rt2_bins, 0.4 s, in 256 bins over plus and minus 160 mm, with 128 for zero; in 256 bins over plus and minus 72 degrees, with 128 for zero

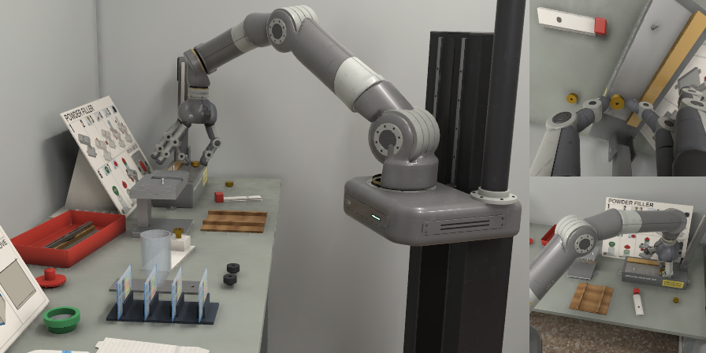R 361 -644 101, 6 0 -100, 100 0 6, 27, tips 0 -27 176, 30 108 170, 0 24 178, -30 112 167. Base. Camera 819 1273 493, -32 -92 -22, -94 33 2

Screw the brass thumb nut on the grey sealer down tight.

0 128 128 128 128 128 205 221 128 133 127 128 140 118 128 123 127 128 137 121 128 128 128
